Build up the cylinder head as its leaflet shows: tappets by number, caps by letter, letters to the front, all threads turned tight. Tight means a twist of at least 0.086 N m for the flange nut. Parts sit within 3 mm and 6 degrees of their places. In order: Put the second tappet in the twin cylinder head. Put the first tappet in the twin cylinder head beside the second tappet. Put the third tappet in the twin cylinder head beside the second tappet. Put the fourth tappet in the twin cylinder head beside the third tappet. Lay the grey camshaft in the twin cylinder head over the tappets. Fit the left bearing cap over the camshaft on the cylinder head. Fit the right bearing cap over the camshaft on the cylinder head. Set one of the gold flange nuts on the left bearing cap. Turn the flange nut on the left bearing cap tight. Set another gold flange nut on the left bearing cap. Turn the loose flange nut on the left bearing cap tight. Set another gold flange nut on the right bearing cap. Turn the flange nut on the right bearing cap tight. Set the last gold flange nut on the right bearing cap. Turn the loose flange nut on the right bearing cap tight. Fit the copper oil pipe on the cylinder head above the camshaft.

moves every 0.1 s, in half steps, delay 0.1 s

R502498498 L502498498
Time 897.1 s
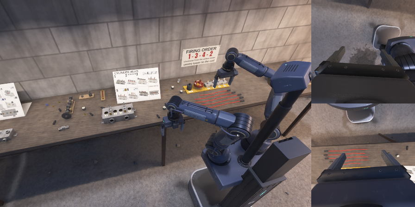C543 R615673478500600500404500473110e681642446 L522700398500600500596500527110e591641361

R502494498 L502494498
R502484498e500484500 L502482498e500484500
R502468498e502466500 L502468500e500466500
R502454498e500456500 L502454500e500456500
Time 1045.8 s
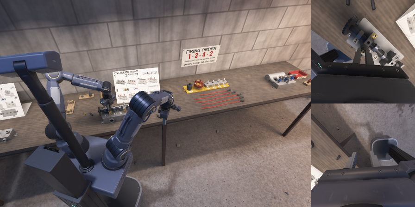C543 R513717435500600500472500404039e484618374 L403725479484598513566500575012e343634459

L496500500
hold
hold
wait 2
L498502500502498500500
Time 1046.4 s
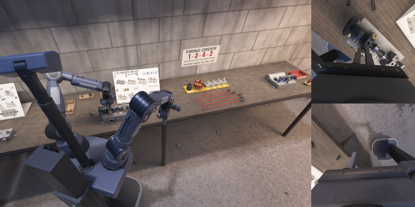C543 R513717435500600500472500404039e484618374 L403725479484598513566500575012e342634459

L498506502
L498508500
L498508500
L498508498
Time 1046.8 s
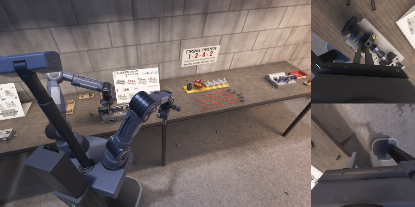C543 R513717435500600500472500404039e484618374 L403726479484598514565500576012e343634459

L498506498
hold
L498498498
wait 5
L498498498500528500500
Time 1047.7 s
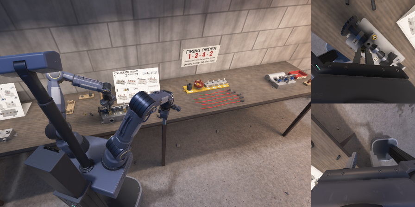C543 R513717435500600500472500404039e484618374 L403727479484598514565500576012e343634460

L498498498500558500500
L498500498500578500500
L498500498500588500500e462506500
L498500498500594500500
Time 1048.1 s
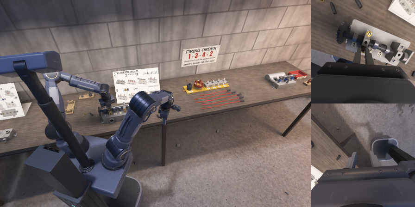C543 R513717435500600500472500404039e483618374 L403727479492598520592500540012e340634459

L498500498500592500500
L498500498500584500500e456514501
L496500498500572500510
L496500498500542500507
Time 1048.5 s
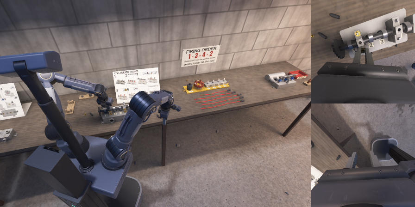C543 R513717435500600500472500404039e484618374 L403727479505598521597499477012e330636458

hold
L498498498
L498496498500500500500
L498492498
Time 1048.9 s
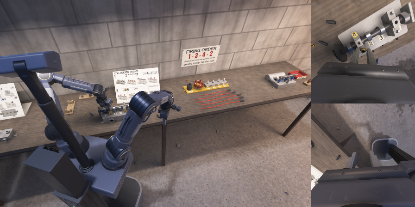C543 R513717435500600500472500404039e484618374 L403727479508598520594500465020e327637458

L498486500498494500500
L494488499494470501500
L488496499490444503500
L484500498488422503500e520496504
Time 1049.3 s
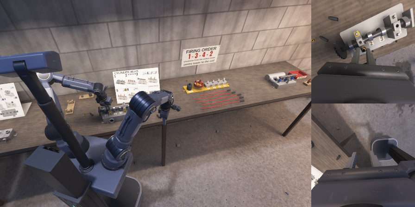C543 R513717435500600500472500404039e484618374 L402725479505598518598499479019e328636458

L484500496486410498500e514498504
L484500496484404496500e508496499
L484498496485408494500e503494494
L488498497487418492500e497494492
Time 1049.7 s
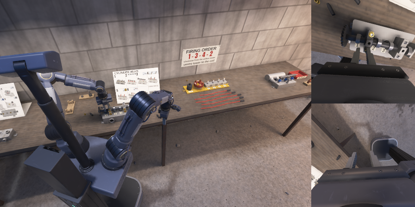C543 R513717435500600500472500404039e484618374 L399726479497600507590500543019e331635458

L490498497491430493500e493494491
L494500497495458495500
L498498500498486498500
hold
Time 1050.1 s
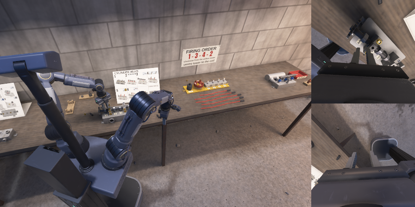C543 R513717435500600500472500404039e483618374 L397725479500600500565500576019e330633456

L498500498
L498500498500500500481
hold
hold
hold
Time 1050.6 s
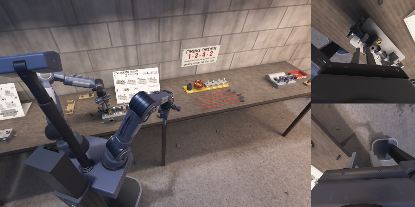C543 R513717435500600500472500404039e483618374 L397726479500600500564500577015e330633456

hold
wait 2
L498502498
L502506500
L518506520
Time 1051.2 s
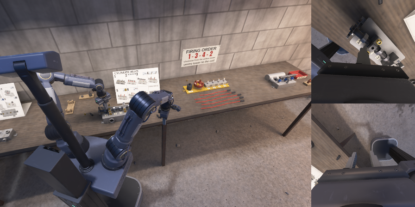C543 R513717435500600500472500404039e484618374 L397726479500600500564500576000e330634456

L536502536
L549500512502500498500
L551500474
L521498440e509492495
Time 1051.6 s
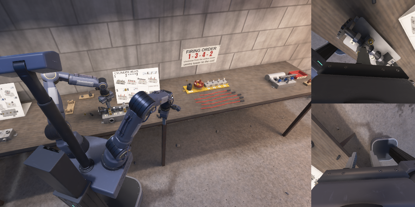C543 R513717435500600500472500404039e483618374 L403727484499600501564500577000e335636460

L474498443
L442498475
L445498522
L478498554
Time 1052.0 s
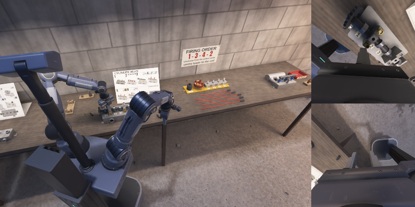C543 R513717434500600500472500404039e483618374 L402727474501600501565499576000e334634457

L522500551
L548502518
L549500476e532510516
L514500447500500500500
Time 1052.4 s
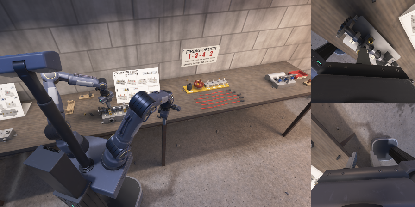C543 R513717435500600500472500404039e484618374 L403727483500600500564500576000e335636460

L474500447
L448500480
L449500522
L484502549
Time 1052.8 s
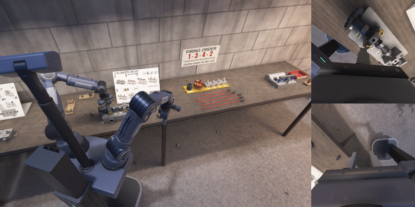C543 R513717434500600500472500404039e483618374 L402727475500600501565499576000e333634457

L525502547
L549502516e535522530
L547502475e532508516
L514502449e509490493
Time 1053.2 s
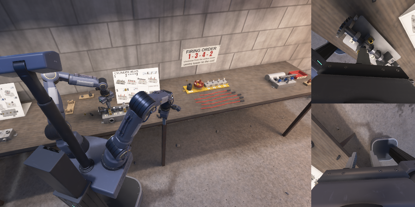C543 R513717435500600500472500404039e484618374 L404727483500600500565500576000e335637461

L476502445e481480476
L450502478
L450502518
L485502547
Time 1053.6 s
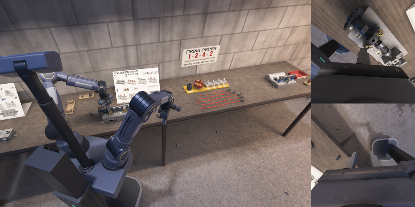C543 R513717434500600500472500404039e484618374 L402727475500600501565499576000e333634457

L522502549
L548502518
L549502478e534508516
L516502450e507494495
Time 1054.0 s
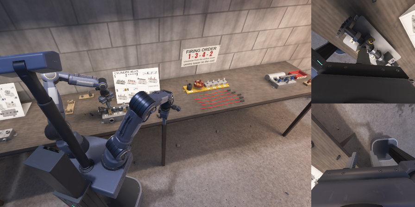C543 R513717435500600500472500404039e484618374 L403727483500600500565500576000e335636461

L476502447e478482477
L450502478
L448502518
L482502548
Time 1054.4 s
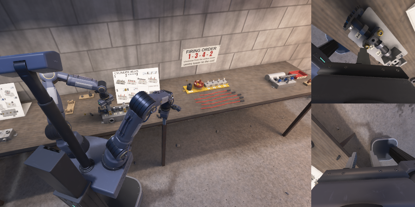C543 R513717434500600500472500404039e483618374 L402727475500600501565499576000e333634457

L524502549
L554500520
L551498474e535508514
L523496442
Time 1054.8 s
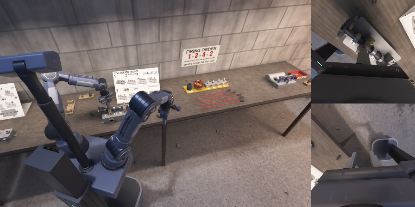C543 R513717435500600500472500404039e484618374 L403728484499600500564500577000e335637461

L476496443
L443496471
L439498519
L464500552
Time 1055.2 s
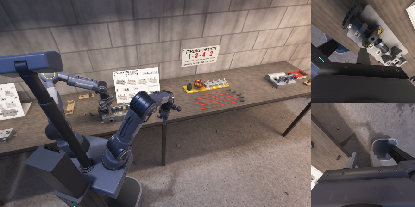C543 R513717434500600500472500404039e483618373 L404727475503600501565498576000e334634458

L518500550e522526533
L550502516e538522533
L549502476e537506514
L516502450e509490491
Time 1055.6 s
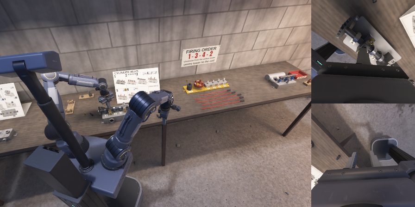C543 R513717435500600500472500404039e484618374 L403727483500600500564500576000e335637461

L478502443e481480476
L450502476e463484476
L446502518e465496488
L481502546e491514511
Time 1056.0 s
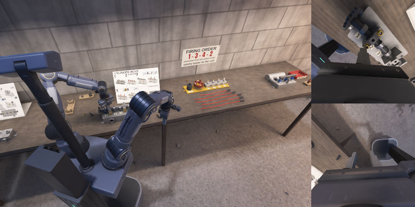C543 R513717434500600500472500404039e483618374 L402727475500600501565499576000e333634458

L520502549
L548502520
L552502482
L520502450
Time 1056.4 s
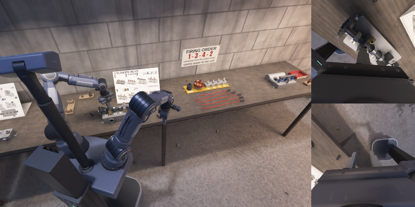C543 R513717435500600500472500404039e484618374 L403727483500600500564500576000e335637461

L478502443
L450502476e462488479
L446502516
L479502546
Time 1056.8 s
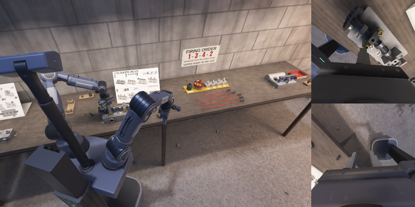C543 R513717434500600500472500404039e483618374 L402727475500600501565499576000e334634458

L522502549
L548502520
L551502478
L516502450e509492493
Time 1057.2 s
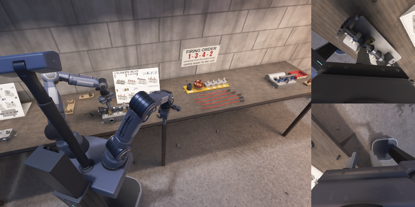C543 R513717435500600500472500404039e484618374 L403727483500600500565501576000e335637461

L483502440500500498519e480484480
L473496457
L484492482500500500500
L497492506
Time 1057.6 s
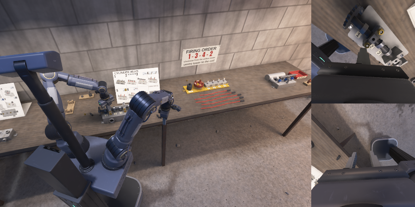C543 R513717434500600500472500404039e484618374 L403727474500600500565500576000e335634458

L502494516
L502498520
L502498518
L501500510
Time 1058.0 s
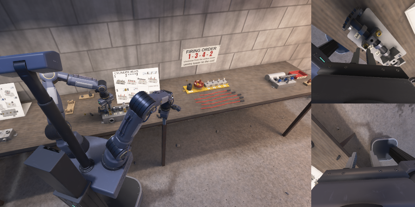C543 R513717435500600500472500404039e484618374 L403726477500600500565500576019e335634458

hold
hold
L498498498
hold
L498498500500506500500
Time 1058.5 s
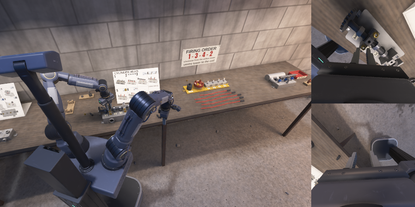C543 R513717435500600500472500404039e484618374 L404726478500600500565500576019e335635459

L498498500500512500500
L498500498500512500500
L498500498500512500500
L498508498500508500500
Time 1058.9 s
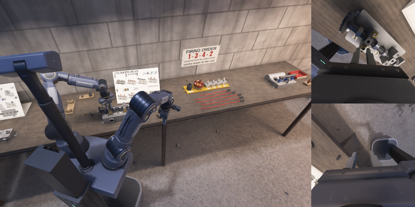C543 R513717435500600500472500404039e484618374 L404726478500600500569500572019e335635459

L498514498500504500481
L498512498
hold
hold
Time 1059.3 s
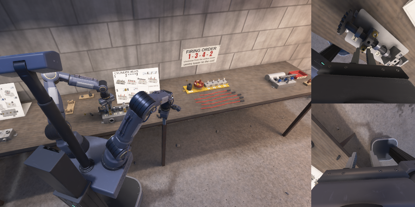C543 R513717435500600500472500404039e484618374 L404728478500600500572500569019e335636460

hold
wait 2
L498498498500506500500
L498498498500514500500
L498498498500520500500e493510507
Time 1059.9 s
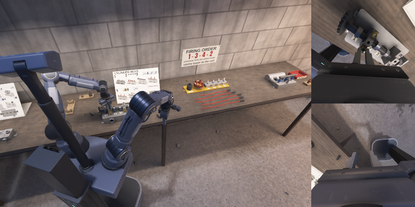C543 R513717435500600500472500404039e484618374 L404729478500600500573500568012e335636460

L498498498500496500500
hold
hold
hold
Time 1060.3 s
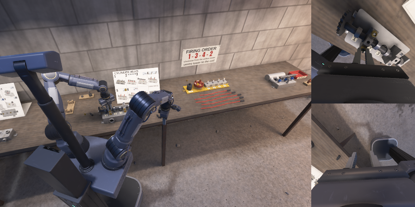C543 R513717435500600500472500404039e483618374 L404729478500600500574500567012e335637461

hold
L498498498500506500500
L498498498500514500500
hold
hold
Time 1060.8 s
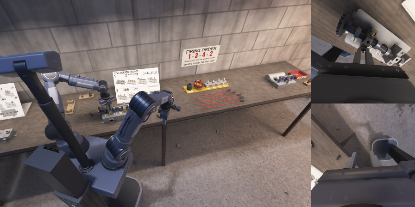C543 R513717435500600500472500404039e483618374 L404729478500600500577500563012e335637461

hold
L498498498500502500510
L498498498500502500507
hold
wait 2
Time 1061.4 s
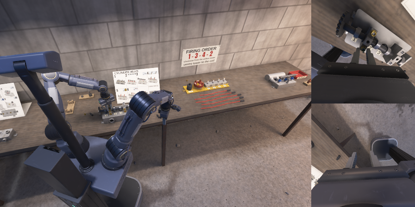C543 R513717435500600500472500404039e483618374 L403728478500600500578500563022e334637461

hold
L498494500
L498484500
L498480504500506500500
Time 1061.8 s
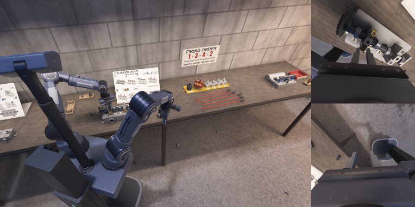C543 R513717435500600500472500404039e484618374 L403728478500600500578500562019e334637461

L495484511500516500500
L491492525500528500500
L487498541500542500500
L484502549500552500500
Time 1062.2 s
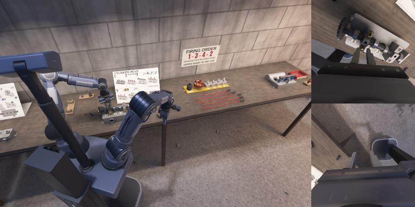C543 R513717435500600500472500404039e484618374 L403725481500600500585500553019e333637461

L484502549500554498500
L487500543500548498500
L488500531500534500500
L494500515502520500500
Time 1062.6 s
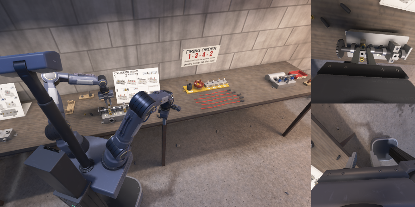C543 R513717435500600500472500404039e484618374 L400726492501600500598500519019e331642464

hold
hold
L498498498
hold
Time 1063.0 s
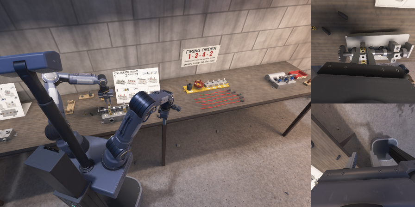C543 R513717435500600500472500404039e483618374 L399726494500600500600500510019e330643465

L498498500500498500500
L498498500500496500500
L498500498500496500500
L498500498500496500500e499508506
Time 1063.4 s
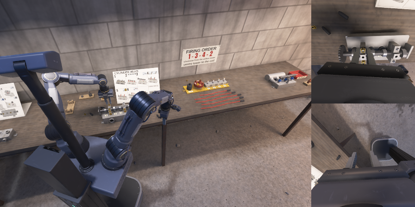C543 R513717435500600500472500404039e483618374 L399726494500600500599500512019e330643465

L498504498500496502500
L498514500
L500516498
L500510498
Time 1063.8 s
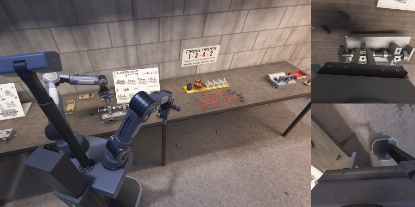C543 R513717435500600500472500404039e483618374 L399728494499600500599501514019e331644466

hold
hold
hold
L498498498500500498481
hold
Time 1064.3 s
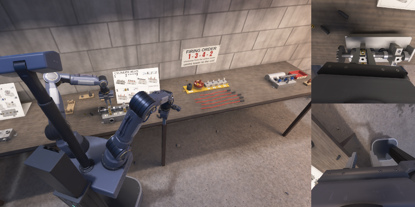C543 R513717435500600500472500404039e483618374 L399729494499600500599501514019e331645466

hold
hold
hold
hold
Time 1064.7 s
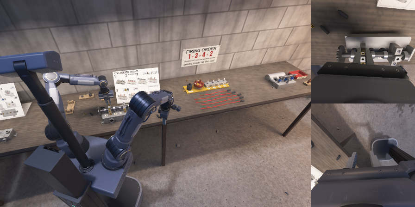C543 R513717435500600500472500404039e483618374 L399728494500600500599500514012e330644466

L498500498500504500500
L500500498500510500500
L500500498500516500500
L500500498500520500500
L500500498500516500500
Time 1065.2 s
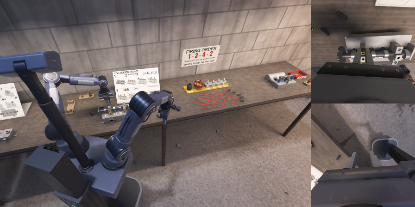C543 R513717435500600500472500404039e483618374 L399728494500600500600500508012e330645466

L498498498500494500500
hold
hold
hold
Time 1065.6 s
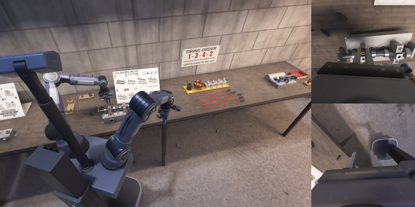C543 R513717435500600500472500404039e484618374 L399728494500600500600500506012e330645466

hold
L500498498500506500500
L500498498500512500500
L500498498500512500500
hold
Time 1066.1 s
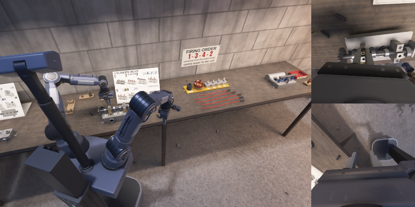C543 R513717435500600500472500404039e483618374 L400728494500600500600500502012e331645466

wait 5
L500498498
hold
hold
L500498498500502500510
L500498498500500500509
hold
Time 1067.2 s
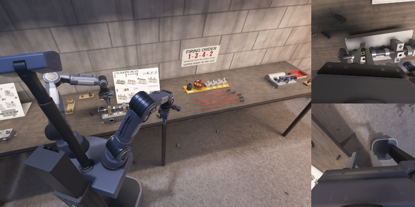C543 R513717435500600500472500404039e483618374 L400728494500600500600500500012e331645466

hold
L498492498
L498478498
L498460498
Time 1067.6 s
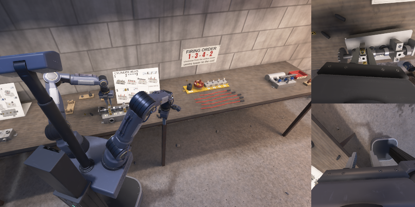C543 R513717435500600500472500404039e483618374 L400727494500600500600500500021e331645466

L496446498e492484485
L484450498500492500509
L468470500500480500500
L448490500500468500500
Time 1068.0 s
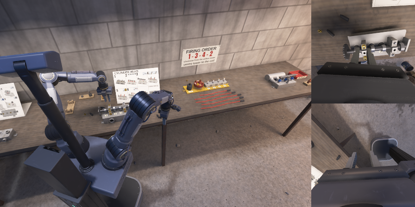C543 R513717435500600500472500404039e483618374 L398718494500600500600500504021e329641463

L428502500500456500500
L411506500500444500500e453476454
L403508501500438500500e451476450
L399512502500436500500e458476447
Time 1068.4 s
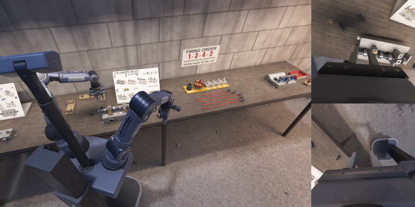C543 R513717435500600500472500404039e484618374 L382718494500600500592500539030e321636455

L401518501500436500500e466478450
L399524500502436500500e471482454
L399530500500436500500e474488461
L403538501500440500500e479494471
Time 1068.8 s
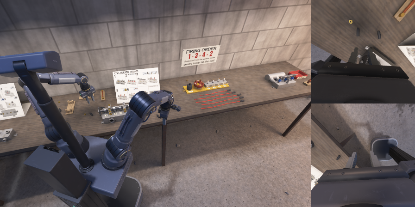C543 R513717435500600500472500404039e484618374 L361723495500600500564500577030e313631444

L409544501500442500500e482500482
L422554499500450502500e482508496
L440566499500462502500
L460572499500474500500
